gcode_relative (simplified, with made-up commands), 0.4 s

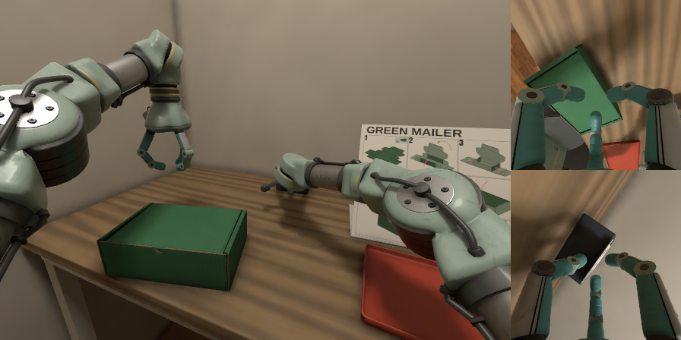R 836 -15 881, 93 0 -36, 36 0 93, 32, tips 0 -24 146, 21 12 147, -21 12 146. L 579 267 974, 0 0 -100, 100 -3 0, 35, tips 0 26 133, 22 -12 133, -22 -13 133. Base. Head 7 17. Camera 119 13 1124, 95 12 -30, 13 -99 0

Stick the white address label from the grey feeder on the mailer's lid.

T1 G91 G1 X7.9 Y-0.3 Z-0.2 A-0.1 B0.2 C0.0 S32.0
